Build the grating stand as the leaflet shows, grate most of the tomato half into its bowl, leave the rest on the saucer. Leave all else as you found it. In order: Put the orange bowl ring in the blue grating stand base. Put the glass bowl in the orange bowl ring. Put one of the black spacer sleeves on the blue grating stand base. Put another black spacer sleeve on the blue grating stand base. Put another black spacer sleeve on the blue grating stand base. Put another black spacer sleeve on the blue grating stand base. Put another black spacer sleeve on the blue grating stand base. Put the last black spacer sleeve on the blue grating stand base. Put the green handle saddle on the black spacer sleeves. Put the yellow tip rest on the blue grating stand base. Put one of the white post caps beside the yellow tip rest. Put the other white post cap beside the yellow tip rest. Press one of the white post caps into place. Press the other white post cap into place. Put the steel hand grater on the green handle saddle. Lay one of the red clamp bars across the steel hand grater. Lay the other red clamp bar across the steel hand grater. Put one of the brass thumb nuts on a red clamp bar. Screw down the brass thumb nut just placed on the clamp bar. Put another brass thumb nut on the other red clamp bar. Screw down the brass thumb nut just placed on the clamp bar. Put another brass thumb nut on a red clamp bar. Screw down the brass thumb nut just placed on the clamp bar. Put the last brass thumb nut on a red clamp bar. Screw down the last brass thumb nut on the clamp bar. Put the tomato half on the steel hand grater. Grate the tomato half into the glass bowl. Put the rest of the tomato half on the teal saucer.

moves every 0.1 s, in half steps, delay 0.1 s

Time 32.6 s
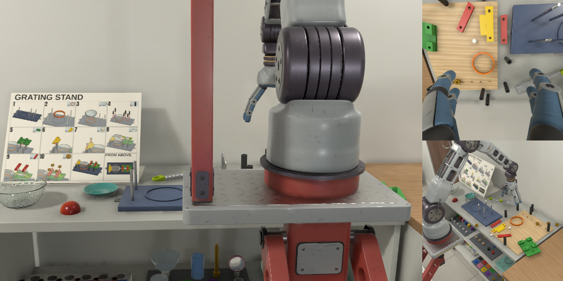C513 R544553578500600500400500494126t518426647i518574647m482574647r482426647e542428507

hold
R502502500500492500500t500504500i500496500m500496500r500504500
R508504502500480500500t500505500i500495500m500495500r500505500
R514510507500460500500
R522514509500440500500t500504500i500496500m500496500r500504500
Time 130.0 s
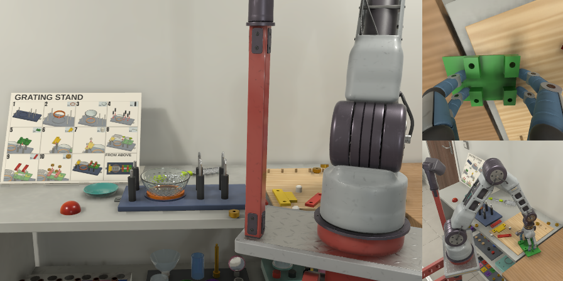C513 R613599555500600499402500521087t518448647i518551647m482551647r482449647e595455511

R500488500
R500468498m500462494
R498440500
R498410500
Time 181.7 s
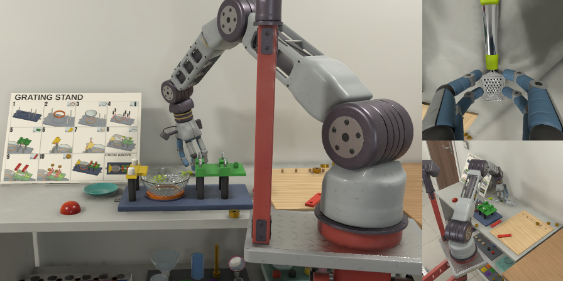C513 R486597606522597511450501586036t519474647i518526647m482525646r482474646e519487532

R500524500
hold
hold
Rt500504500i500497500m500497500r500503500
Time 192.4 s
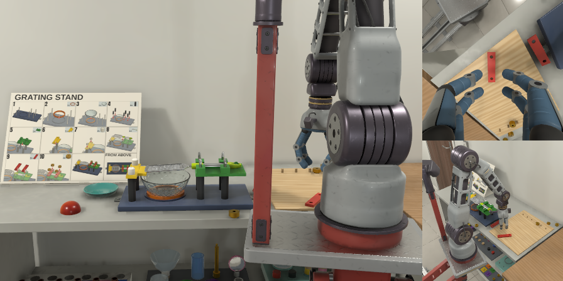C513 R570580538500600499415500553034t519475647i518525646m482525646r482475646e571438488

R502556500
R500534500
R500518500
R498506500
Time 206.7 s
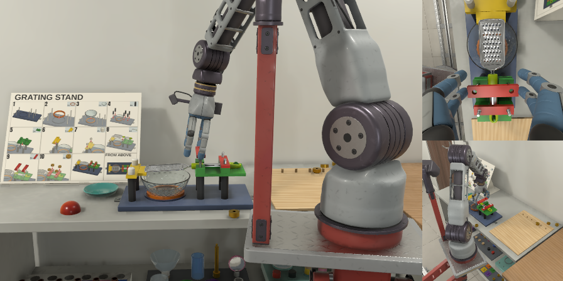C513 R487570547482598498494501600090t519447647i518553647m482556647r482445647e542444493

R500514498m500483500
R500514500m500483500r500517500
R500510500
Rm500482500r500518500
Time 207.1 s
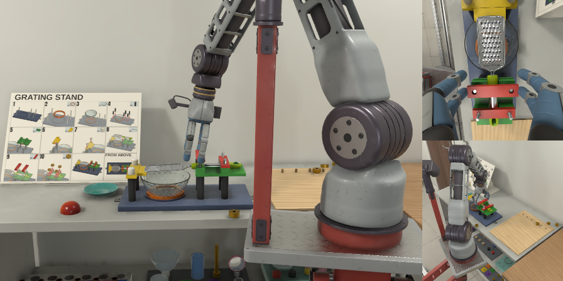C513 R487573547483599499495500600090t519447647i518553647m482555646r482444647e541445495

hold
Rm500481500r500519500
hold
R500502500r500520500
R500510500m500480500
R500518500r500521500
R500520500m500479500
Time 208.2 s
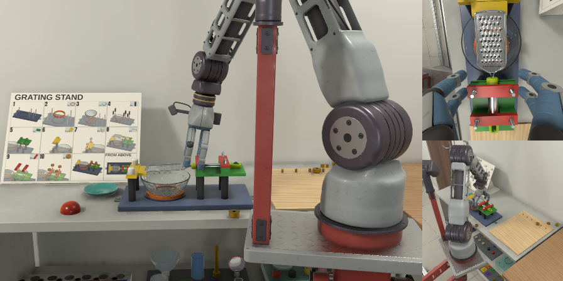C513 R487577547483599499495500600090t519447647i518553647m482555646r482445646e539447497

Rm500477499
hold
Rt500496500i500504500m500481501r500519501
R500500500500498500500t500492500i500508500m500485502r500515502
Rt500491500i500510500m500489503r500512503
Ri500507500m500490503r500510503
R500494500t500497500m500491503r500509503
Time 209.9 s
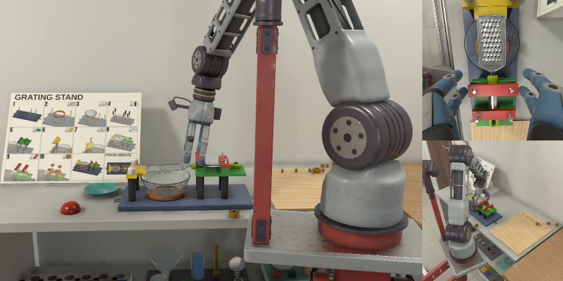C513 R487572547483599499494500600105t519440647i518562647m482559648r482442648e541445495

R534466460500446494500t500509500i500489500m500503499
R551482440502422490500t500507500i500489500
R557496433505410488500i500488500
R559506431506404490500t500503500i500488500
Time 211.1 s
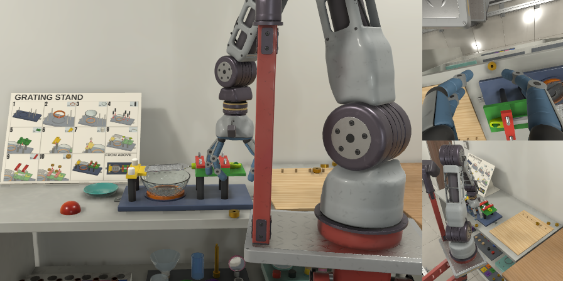C513 R514583516501600499400501508045t519459647i518521647m482564646r482437647e546440484

R500562500t500505500i500497500
R500538500t500507500
R500520500t500509500
Rt500511500
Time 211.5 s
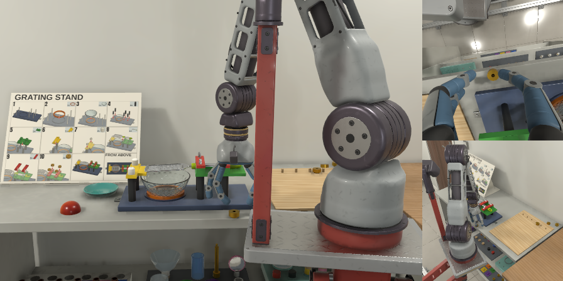C513 R514594516501600499400501508037t519464647i518517647m482564646r482437647e539444490

R500502500t500512500
Rt500512500
Rt500501500i500497499m500495501r500505501
Rt500503498i500491497m500487501r500513501
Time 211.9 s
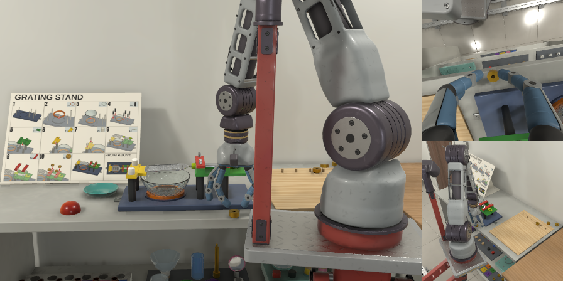C513 R514595516500600499400500508022t519478647i518517647m482564646r482437647e539445491

Rt500503500i500500499m500497500r500502500
R500508500500494500500i500502500m500497499r500502499
R498522500500480500500i500505502m500498499r500502499
R498536500500476500500m500493499r500508499
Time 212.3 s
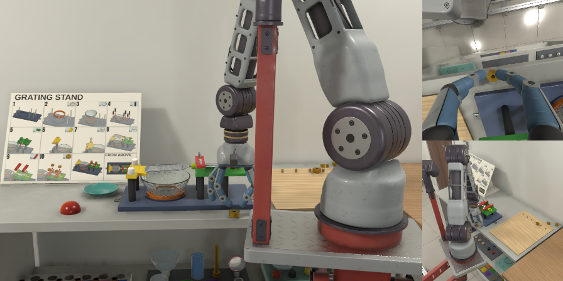C513 R514596516500600499400500505016t519483647i518515646m482557647r482443647e537446492

R498538500502484500500m500490500r500510500
R500530500500492500500m500489500r500511500
R500516498500498500500m500488501r500511501
Rm500488500r500512500
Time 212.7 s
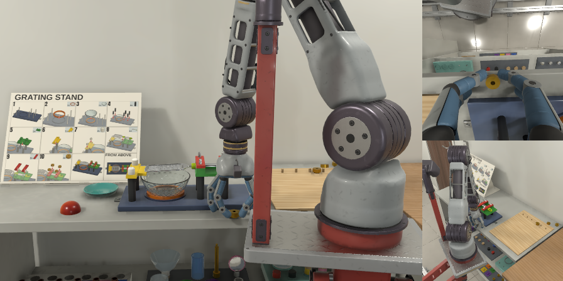C513 R514602516501600499400501494018t519483647i518517647m482548646r482453646e533449496

Rm500488500r500512500
Rm500488500r500512500
Rm500488500r500512500
Rt500502500i500498500m500495500r500505500
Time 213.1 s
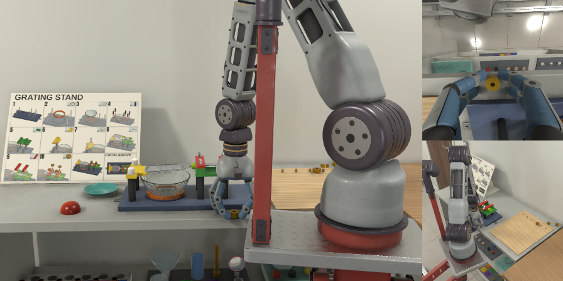C513 R514603516500600500400500495018t519483647i518517647m482534646r482466647e532449497

Rt500505500i500495500m500495500r500505500
Rt500505500i500494500m500495500r500505500
Rt500505500i500494500
Rt500505500i500494500m500495500r500505500
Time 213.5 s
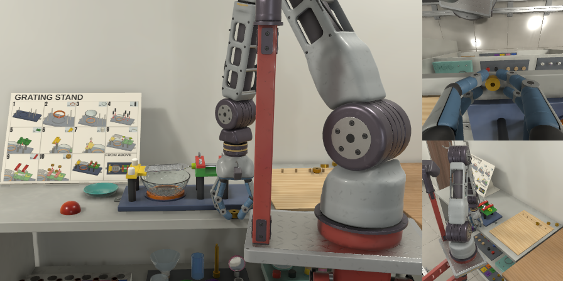C513 R514603516500600500400500495010t519487647i518513647m482527647r482474647e532449497

Rt500505500i500494500m500495500r500505500
Rt500505500i500494500m500495500r500505500
Rt500505500m500495500r500505500
Ri500497499m500495500r500505500
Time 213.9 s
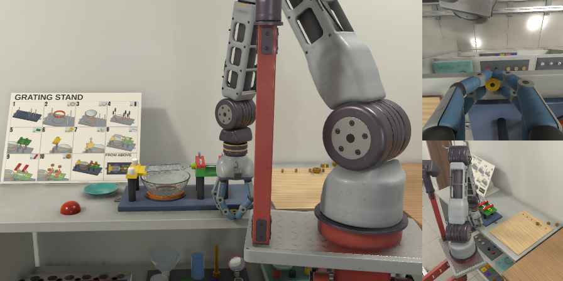C513 R514603516500600500400500495000t519493647i518507647m482521647r482480647e532449497

Rm500495500r500505500
Rm500495500r500505500
Rm500495500r500505500
Rm500495500r500505500
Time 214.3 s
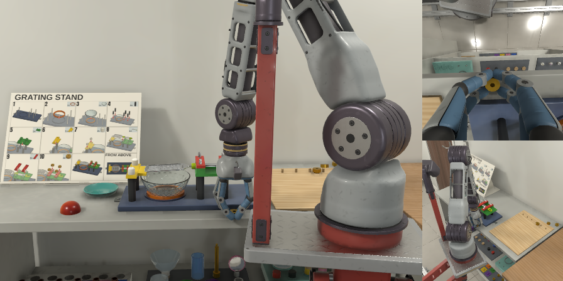C513 R514603516500600500400500495000t519494648i518507648m482515647r482485647e532449497

Rm500495500r500505500
Rm500495500r500505500
Rm500494500r500506500
Rm500494500r500506500
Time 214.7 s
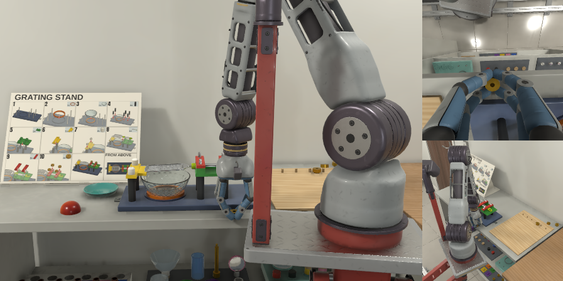C513 R514603516500600500400500495000t519494648i518507648m482510647r482490647e532449497

Rt500503498i500495498m500497498r500503498
Rt500506497i500491496m500494496r500507496
Rt500508496i500487494m500490495r500510495
R500498500t500511495i500483492m500486494r500514494
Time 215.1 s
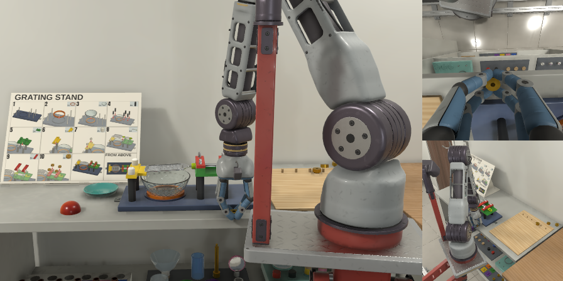C513 R514603516500600500400500495000t519495647i518507647m482507646r482494646e532449497

R500482500r500513494
R500460500t499505498i500491496m500493497r500508497
R500430500
R500408502
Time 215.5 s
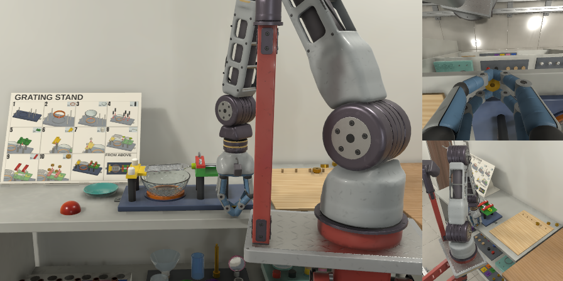C513 R514599516500600500400500495000t519497646i518503646m482504645r482496646e535447494

R498392506500496500500
R493392512500488500500t499506497i500490496m500493497r500508496
R483402529500468500500t499507497i500489495m500492496r500510495
R470420553500444500500t499508496i500488494m500490495
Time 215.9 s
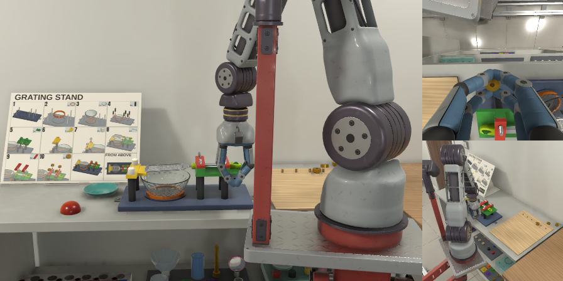C513 R513579517500600500400500491000t519497646i518504646m482505645r482495646e550438479

R458450576500420498500t499507496m500491496
R450478590500404498500
R446496596500398500500t499508496m500491496r500510495
R445500598500396500500i500487493m500490495r500511494
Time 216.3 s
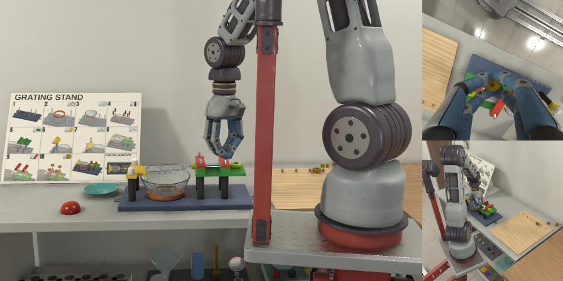C513 R506567530501600500417501444000t519497646i518503646m482505645r482496646e550438481

R448500596500396500500
R450502592500400500500r500511495
R461508570500422502500
R474514547502450502500
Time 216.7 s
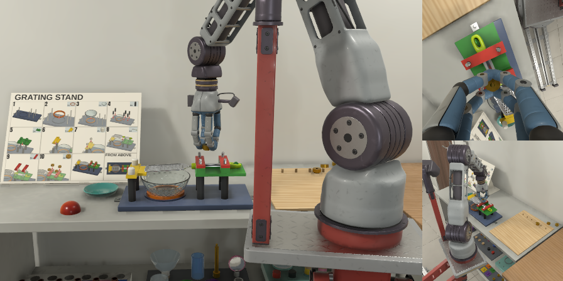C513 R494567552501600499481499402000t519497646i518503646m482505645r482496645e539447496

R487512523502474500500
R494506510502488500500
R498502502
Rt499507497i500489495m500492497r500509496
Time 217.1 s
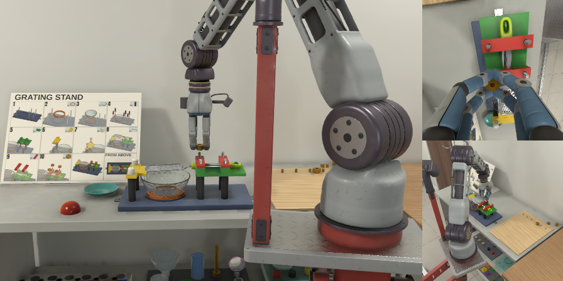C513 R491570556501600499499500400000t519497646i518503646m482504645r482496645e537448499

R500498500500500500500t499506497i500491496m500494497r500507497
hold
hold
R500506500
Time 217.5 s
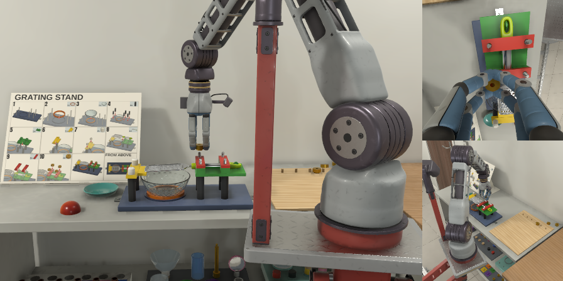C513 R491569556501600500499500400000t519497646i518503646m482505645r482496646e537448499

R502512500
R502516500
R500514500
R500514500
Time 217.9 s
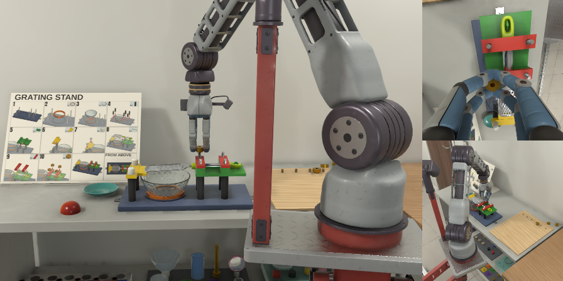C513 R491571556501600500499500400000t519497646i518503646m482505645r482496646e537449500

R500514500
hold
hold
Ri500490495m500492496
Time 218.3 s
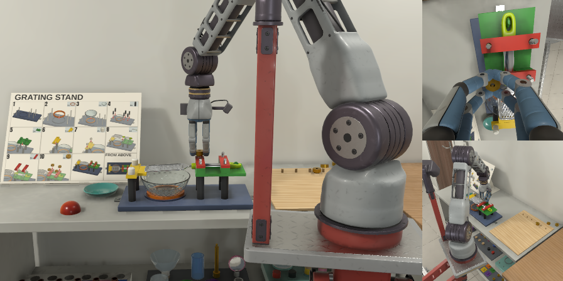C513 R491574556501600499499499400000t519497646i518504646m482505645r482496646e536450501

Rr500508496
hold
R502500500500524500500t499507497i500488494m500490496r500510495
R502500500500568500500t499508496i500487493m500489495r500511494
R500500500500604500500r500511495
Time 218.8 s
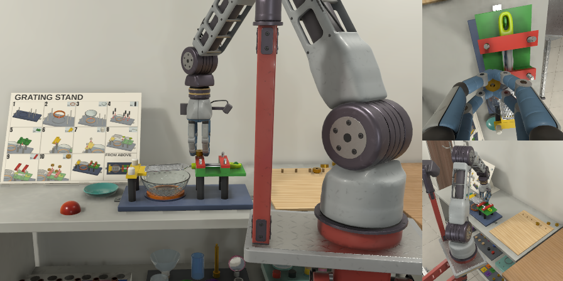C513 R491574556501600500488500401000t519497646i518504646m482505645r482496645e536450501

R500498500500620500500
R500498500500622500500i500487494
R500498500500620500500
R500498500500618500500
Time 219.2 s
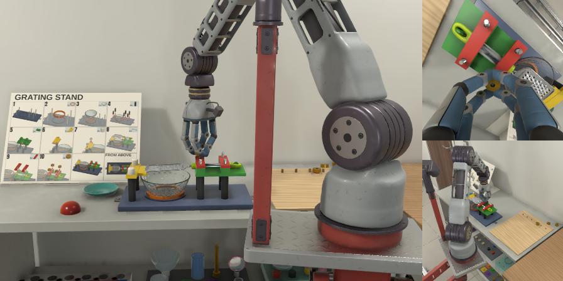C513 R491574556501600499420500441000t519497646i518503646m482505646r482497645e536450501

R500498500500620500500
R500496500500620500500
R500496500500620500500
R500496500502620500500
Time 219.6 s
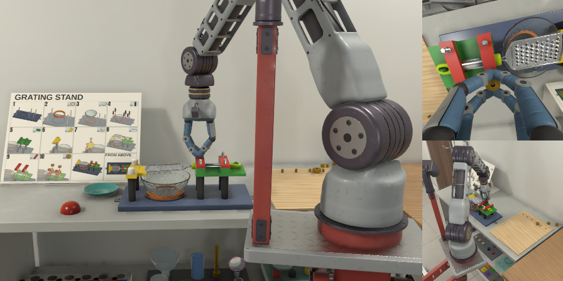C513 R491574556501600499402501519000t519497646i518503646m482505646r482497646e536450501

R500496500502620500500
R500496500500620500500
R500496500500620500500
R500496500500620500500
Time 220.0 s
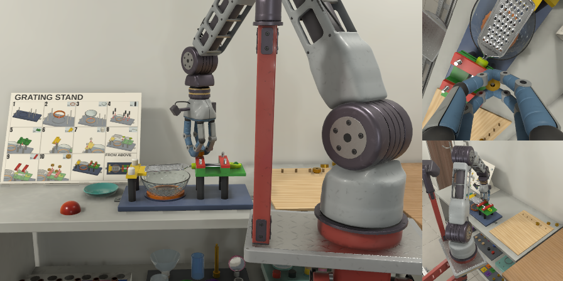C513 R491574556500600499448501586000t519497646i518503646m482505646r482497646e536450501

R500496500500620500500
R500496500500620500500
R500496500500620500500
R500496500500618500500
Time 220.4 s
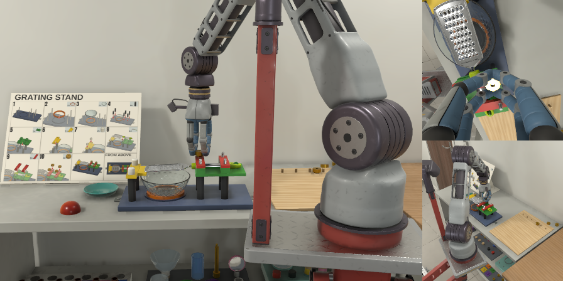C513 R491574556500600500529500596000t519496646i518503646m482505646r482497646e536450501

R500496500500618500500
R500496500500620498500
R500496500500620498500
R500496500500620500500
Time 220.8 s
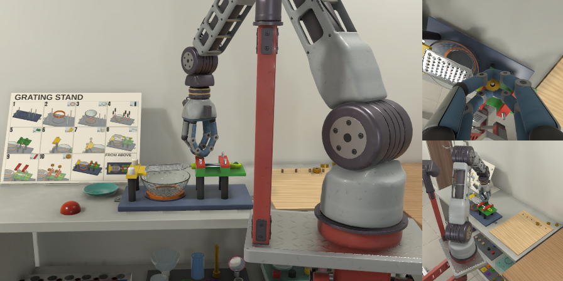C513 R491574556501600500590500544000t519496646i518503646m482505646r482497646e536450501

R500496500500620500500
R500496500500620500500
R500496500500620500500
R500496500500594500500
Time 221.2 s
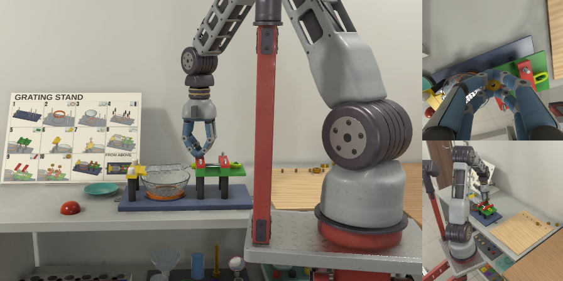C513 R491574556501600500593499463000t519496646i518503646m482505646r482497646e536450501

R500496500500550500500
R500496500500516500500
hold
hold
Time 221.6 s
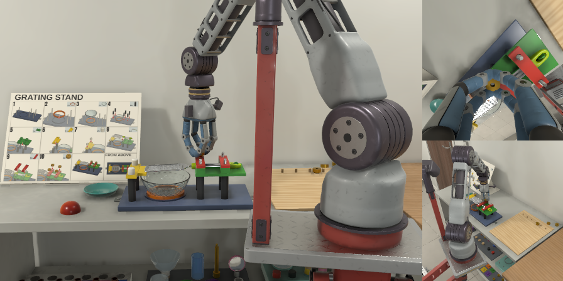C513 R491574556501600500576500435000t519496646i518503646m482505646r482497646e536450501

R500496500500498500500r500510495
R500496500500490500500t499504498i500493496m500494497r500504497
R500496500500452500500t499495500i500504499m500504500r500495500
R500496500500408500500t499488501i500512500m500510501r500488501
R500496500500384500500t499487501i500513501m500511502r500488501
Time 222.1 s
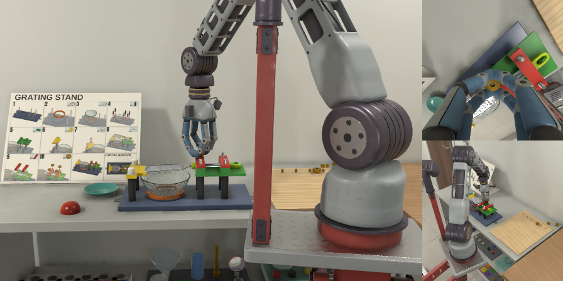C513 R491574556501600500583500445000t519496646i518504646m482506645r482495646e536450501

R500498500498378500500t500488500i500512500m500511501r500489500
R502500500498378500500t500495500i500506500r500496500
R500502500500378500500t500499500i500501500m500502500
R500500498500378500500t500502500m500499500r500501500
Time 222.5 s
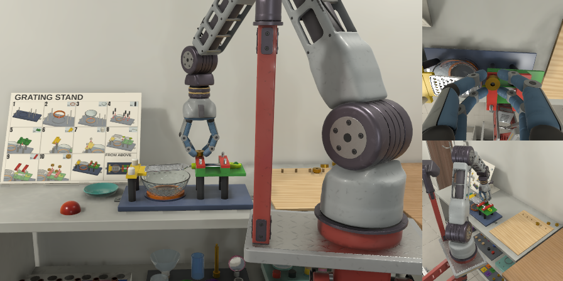C513 R491573556501600499594500534020t518482647i518518646m482518646r482483646e536450501

R500500500500378500500
R500500500500378500500
R500500500500380500500
R500500500500380500500
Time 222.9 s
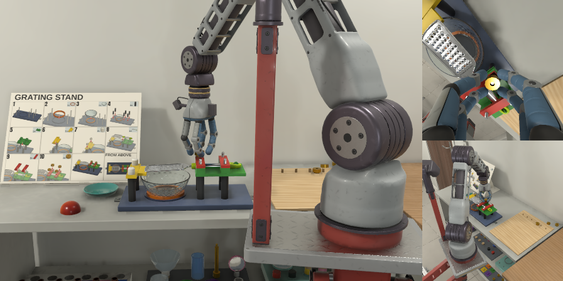C513 R491573556501600500546500589017t518484647i518516647m482516647r482484646e536450501

R500500500500378500500
R500500500500378500500
R500500500500378500500
R500500500500378500500
